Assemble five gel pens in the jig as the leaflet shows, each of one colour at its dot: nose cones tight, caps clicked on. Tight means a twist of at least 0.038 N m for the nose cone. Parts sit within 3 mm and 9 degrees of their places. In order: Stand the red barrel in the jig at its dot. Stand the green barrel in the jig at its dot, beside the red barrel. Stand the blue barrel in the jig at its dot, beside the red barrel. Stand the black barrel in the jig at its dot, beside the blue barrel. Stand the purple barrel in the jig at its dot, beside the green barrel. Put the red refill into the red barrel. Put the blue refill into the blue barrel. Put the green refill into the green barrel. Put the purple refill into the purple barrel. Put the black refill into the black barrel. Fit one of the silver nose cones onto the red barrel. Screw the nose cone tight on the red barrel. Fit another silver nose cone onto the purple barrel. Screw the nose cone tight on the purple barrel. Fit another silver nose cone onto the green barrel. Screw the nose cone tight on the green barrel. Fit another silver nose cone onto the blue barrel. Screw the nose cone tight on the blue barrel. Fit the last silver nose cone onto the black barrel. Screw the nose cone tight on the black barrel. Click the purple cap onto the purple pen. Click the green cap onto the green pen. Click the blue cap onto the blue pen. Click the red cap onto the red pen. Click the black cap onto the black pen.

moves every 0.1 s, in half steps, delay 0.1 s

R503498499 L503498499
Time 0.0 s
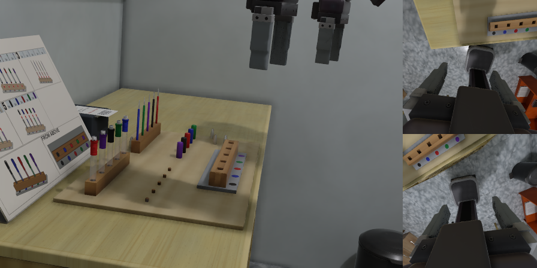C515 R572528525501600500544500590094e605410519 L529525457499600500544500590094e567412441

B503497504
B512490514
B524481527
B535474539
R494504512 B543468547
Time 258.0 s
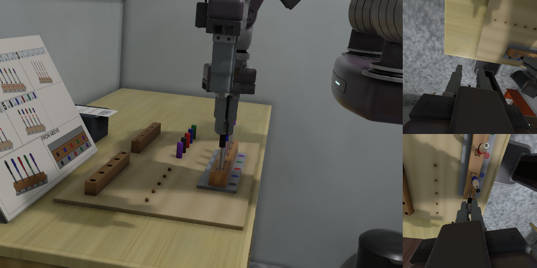C515 R516564490500600500599500511010e553453515 L510533436499600500517501598034e559429449

R502498501500546500500
R502498501500544500500
R502498501500544500500
R502498501500546500500
R504498502500546500500
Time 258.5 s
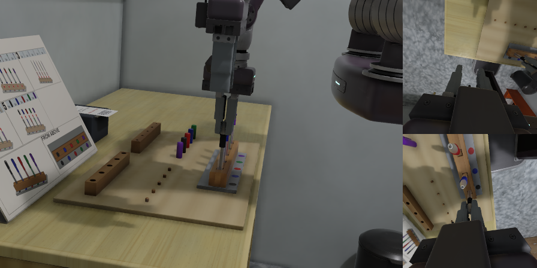C515 R516564490501600500595499469010e553453515 L510533436499600500517501598034e559429449

R504498502500544500500
R502498501500546500500
R502498501500546500500
R502498501500542500500
R504498502500526500500
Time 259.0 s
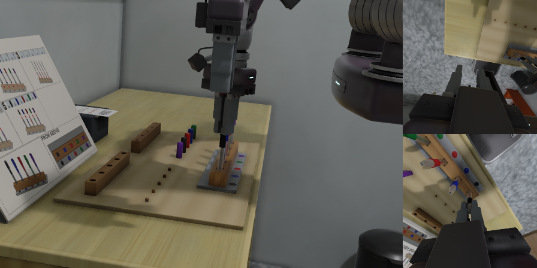C515 R516564490501600500575500434010e553453515 L510533436499600500517501598034e559429449

hold
hold
R502498501499456502510
R501498503499412502509
R501498503500394500500
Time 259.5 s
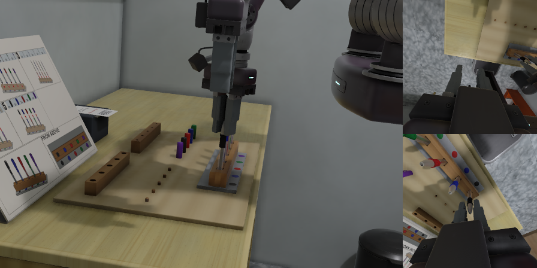C515 R516564490500600500590500456019e553453515 L510533436499600500517500598034e559429449

R504498502500394500500
R502498501500394500500
R502498501500392500500
R502498501500392500500
R504498502500400500500
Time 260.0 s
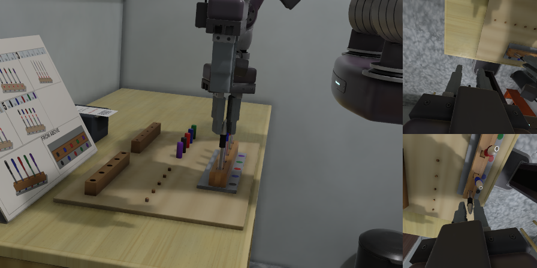C515 R516564490500600500587500550019e553453515 L510533436499600500517500598034e559429449

R504498502500436500500
R502498501500476500500
hold
hold
R503500504500518500481
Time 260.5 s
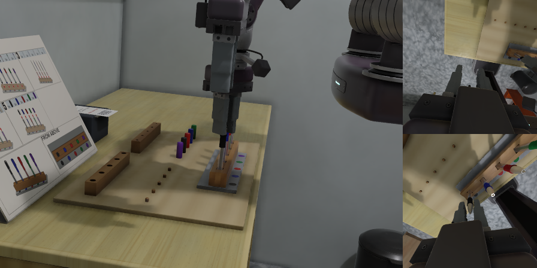C515 R516564490501600500569499572019e553453515 L510533436499600500517501598034e559429449

R503500504500534500500
R502498501500542500500
R502498501499544502500
R502498501499544502500
R502498501500542500500
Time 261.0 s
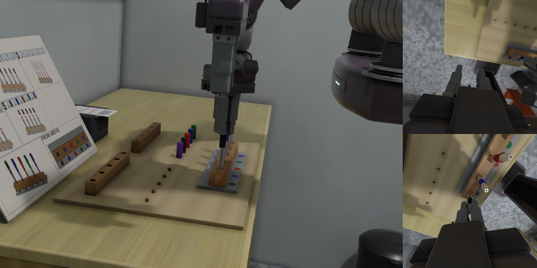C515 R516564490500600500590500543010e553453515 L510533436499600500517501598034e559429449

R502498501500530500500
R502498501500520500500
R504498502500516500500
R504498502500514500500
R504498502499514502500
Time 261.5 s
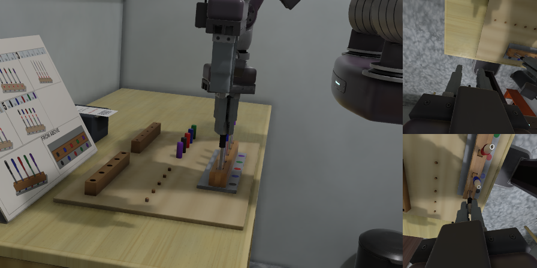C515 R516564490501600500597499524010e553453515 L510533436500600500517500598034e559429449

R501498503500516500500
R501498503500526500500
R502498501500534500500
R502498501500530500500
R502498501500520500500
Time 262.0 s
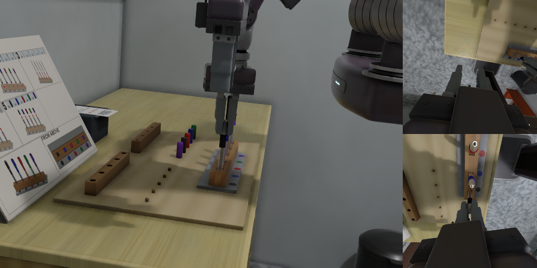C515 R516564490501600500600499501010e553453515 L510533436499600500517501598034e559429449

R502498501499516502500
R502498501500496500500
hold
hold
hold
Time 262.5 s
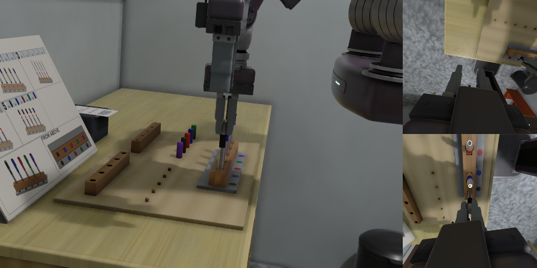C515 R516564490501600500600499500010e552453515 L510533436500600500517500598034e559429449

hold
R504498502500500500524
hold
hold
hold
R501498503500486500500
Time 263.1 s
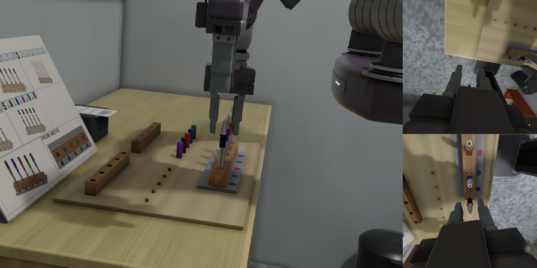C515 R516564490501600500600499500034e553453515 L510533436499600500517501598034e559429449

R501498503499446502500
R502498501499406502500
R504498502500390500500
R502498501500386500500
R502500501500386500500
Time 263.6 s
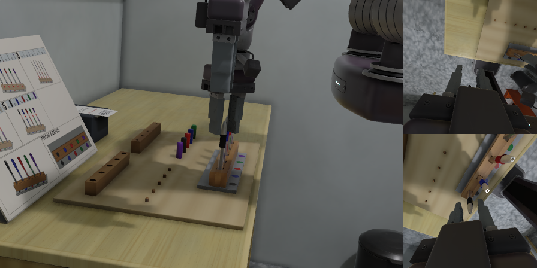C515 R516564490500600500571499570034e553453515 L510533436499600500517501598034e559429449

R502500501500386500500
R504498502500386500500
R504498502500386500500
R502498501500386500500
R502494501500400500500
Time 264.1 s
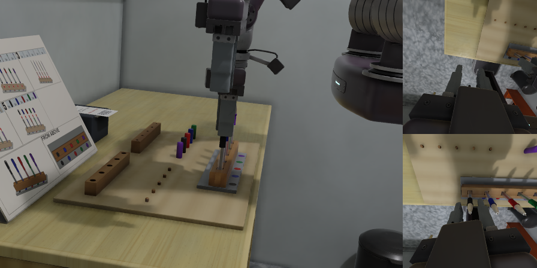C515 R516564490501600500475500597034e553453515 L510533436499600500517501598034e559429449

R501480503500440500500
R503464504500472500500
R502446505500480500500
R497440510500476500500
R492450525500476500500
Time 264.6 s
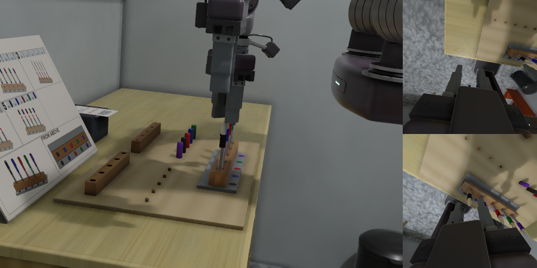C515 R516554490500600500441500581034e556447518 L510533436500600500517500598034e559429449

R484470541500476500500
R474490556500472500500
R468508567502470501500
R465522572502466501500
R464530574500464500500
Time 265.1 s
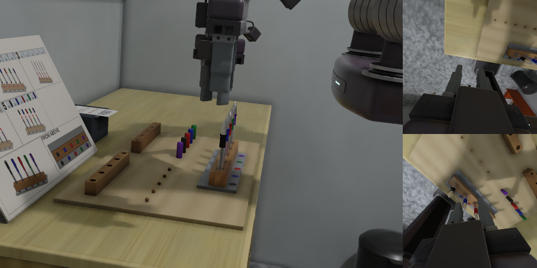C515 R509553505501600500422501562034e553446526 L510533436499600500517500598034e559429449

R465532577500464500500
R466532575502466501500
R467536573501464503500
R466540570501464503500
R469546565501466503500
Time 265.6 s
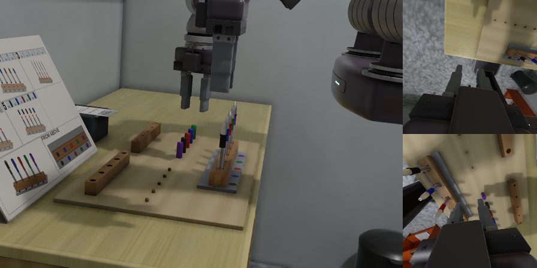C515 R499562524501600499406501533034e544453535 L510533436499600500517500598034e559429449

R474550554501468503500
R482554540502472501500
R490550524502480501500
R496536512501490503500
R500522504501496503500
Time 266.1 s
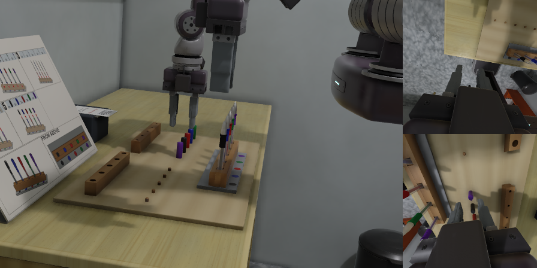C515 R495575533501600500401501513034e537463539 L509533436499600500517501598034e559429449

R502510501
hold
hold
R502510501500504500500
R502524501500506500500
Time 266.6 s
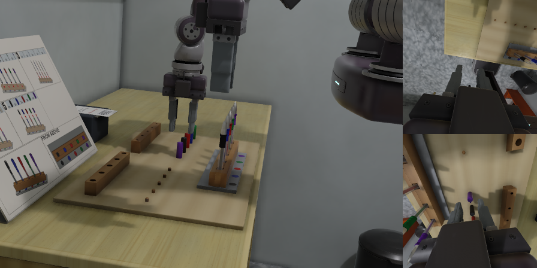C515 R495577533501600500401501513034e536464539 L510533436499600500517501598034e559429449

R502536501500506500500
R500540500499506502500
R502536501
R502528501
R502518501
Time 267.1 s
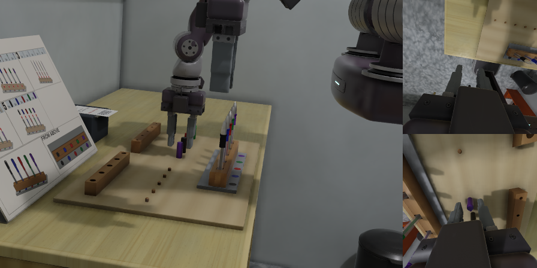C515 R494587533500600500401500517034e533472538 L510533436499600500517501598034e559429449

R502510501
hold
R502500501
R502500501500502500466
hold
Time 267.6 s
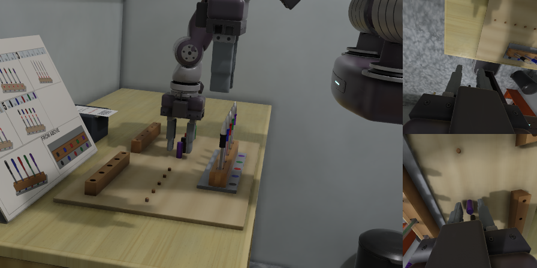C515 R495589533500600500401500517016e533473538 L510533436499600500517501598034e559429449

R502498501500500500500
hold
hold
hold
R502482501
R504464502
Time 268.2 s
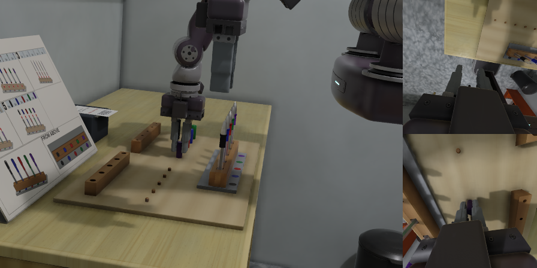C515 R495588533500600500401500517014e533472538 L510533436500600500517501598034e559429449

R515440506
R529422508
R547416513
R562416518
R574422522
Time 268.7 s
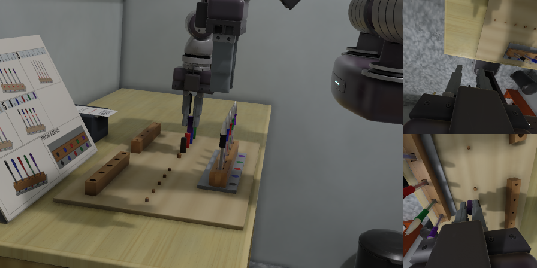C515 R503569535499600500401499517014e543454541 L510533436500600500517500598034e559429449

R577424521
R575430520
R571434519
R562450516
R549468514
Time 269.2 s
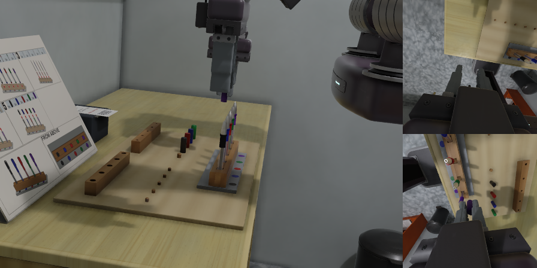C515 R521552540499600500401499517014e561437544 L510533436500600500517500598034e559429449

R531492509
R515508506
R505510503
hold
hold
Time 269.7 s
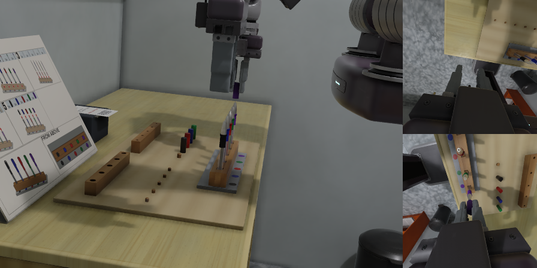C515 R525552541500600500402500517014e563436545 L509533436500600500517501598034e559429449

hold
R503506499
R503516499
R502524501
R502528501
R502528501
